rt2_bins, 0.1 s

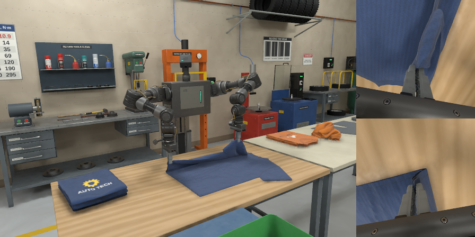R 470 -385 83, 1 0 -100, -100 0 -1, 5. L 505 129 140, 0 0 -100, -100 0 0, 4. Base. Camera 1748 -1022 621, -86 47 -19, 49 87 -3

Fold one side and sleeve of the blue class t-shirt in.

0 122 128 128 128 128 128 239 122 128 128 128 128 128 240 134 128 128
